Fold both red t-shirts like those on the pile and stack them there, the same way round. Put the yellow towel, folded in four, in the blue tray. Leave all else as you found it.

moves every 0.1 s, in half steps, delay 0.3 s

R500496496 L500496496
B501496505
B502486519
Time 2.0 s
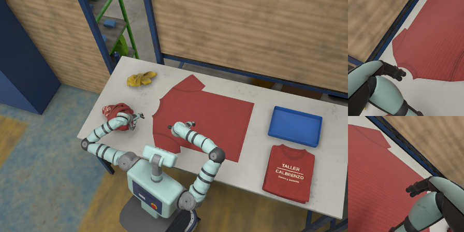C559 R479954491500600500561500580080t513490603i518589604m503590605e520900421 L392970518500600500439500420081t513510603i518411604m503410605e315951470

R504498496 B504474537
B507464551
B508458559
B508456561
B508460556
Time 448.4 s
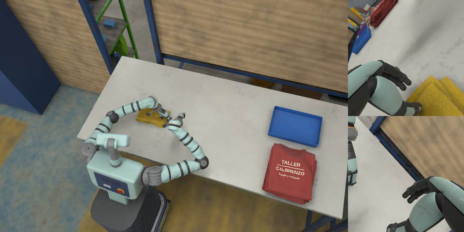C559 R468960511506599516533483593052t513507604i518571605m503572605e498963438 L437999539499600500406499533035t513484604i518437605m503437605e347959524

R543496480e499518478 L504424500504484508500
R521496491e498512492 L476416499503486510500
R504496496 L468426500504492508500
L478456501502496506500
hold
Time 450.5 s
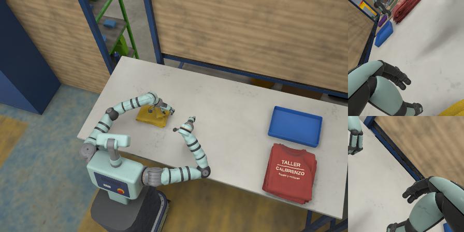C559 R484960504506599516533483593052t513507604i518571605m503572605e500969426 L442979540503600500401502511039t513486604i518435605m503435606e348947524

L478494503498484492500t500502500i500498500m500498500
L478496503500484492500t500507500i500493500m500493500
L476496505500484492500t500502500i500499500m500498500
L476494505500484492500t500507500i500493500m500493500
L476494505500484492500t500503500i500498500m500498500
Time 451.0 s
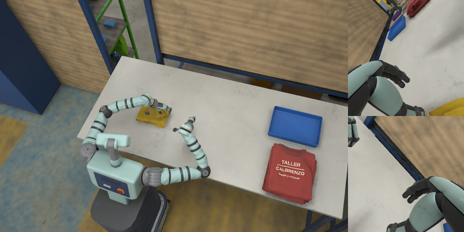C559 R484960504506599516533483593052t513507604i518571605m503572605e500969426 L437978541510599502401510496051t512492604i518429606m503429606e338947528

L476496507500484492500t500508500i500493500m500493500
L476498507500484492500t500503500i500497500m500497500
L474500506501482490500t500506500i500494500m500494500
L471502508503482488500
L469506510505480486500
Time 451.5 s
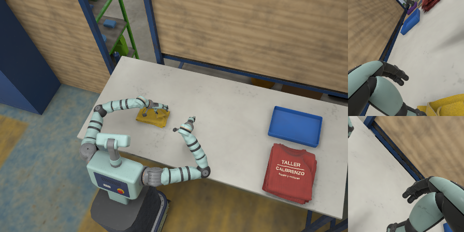C559 R484960504506599516533483593052t513507604i518571605m503572605e500969426 L430978543518598505404519479066t512500605i518422606m503422606e326947530

L467512512507480484500
L471524510505480484500
L477536509505480486500
L486554505507486488500e482554495
L492566500505494490500e488558491
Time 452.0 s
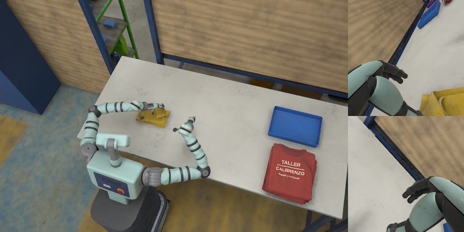C559 R484960504506599516533483593052t513507604i518571605m503572605e500969426 L423980547529595513413532463075t512505605i518417606m503417606e315953531

L496544498502500494500
hold
hold
hold
hold
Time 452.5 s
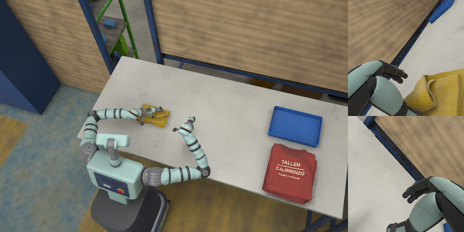C559 R484960504506599516533483593052t513507604i518571605m503572605e500969426 L421993548536591519419540457075t512505605i518417606m503417606e312964529

hold
L500498500
hold
hold
hold
L512504503502500494500
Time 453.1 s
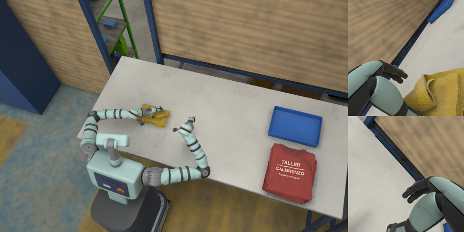C559 R484960504506599516533483593052t513507604i518571605m503572605e500969426 L421993548536591519419540457075t512505605i518417606m503417606e312964529

L527508510505500490500
L541490516
L553470521502498498500
L557464525
L553466527500500502500
L531476516
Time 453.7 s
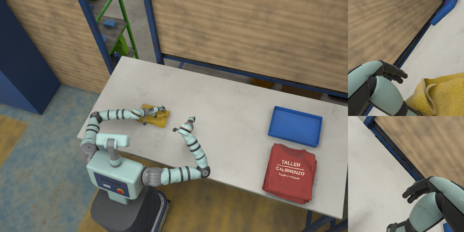C559 R484960504506599516533483593052t513507604i518571605m503572605e500969426 L429993551539590521421544458075t512505605i518417606m503417606e321965529

hold
L496496500
hold
hold
hold
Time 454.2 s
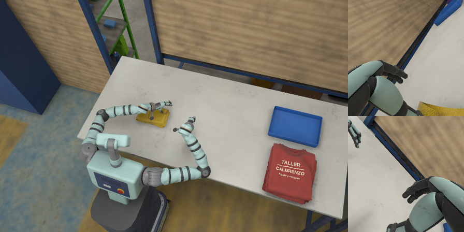C559 R484960504506599516533483593052t513507604i518571605m503572605e500969426 L438988556538590521421544458075t512505605i518417606m503417606e329961529

hold
L498498496
hold
hold
hold
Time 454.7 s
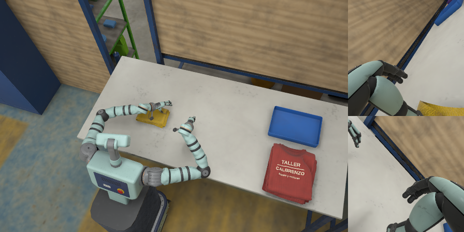C559 R484960504506599516533483593052t513507604i518571605m503572605e500969426 L438988556538590521421544458075t512505605i518417606m503417606e329961529

L496504496500494500500
L496510494500486500500
L498514494500480500500
L498512496500476500500
L502506504500472498500
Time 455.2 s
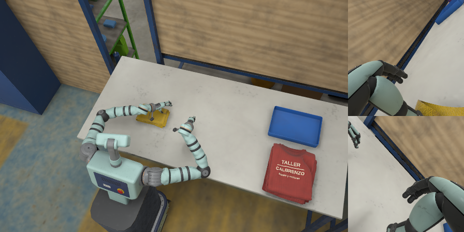C559 R484960504506599516533483593052t513507604i518571605m503572605e500969426 L438989555538590522422544455075t512505605i518417606m503417606e329962529

L505502514500472498500
L512498531500472500500e541500490
L517498545500472502500e551490489
L515498549500472502500
L511496547498474502500
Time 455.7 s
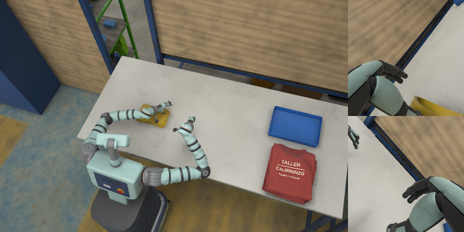C559 R484960504506599516533483593052t513507604i518571605m503572605e500969426 L440992559531590531437544436075t512505605i518417606m503417606e337967526

L510494543498480502500
L508492537498486502500
L503492520
hold
L496496500
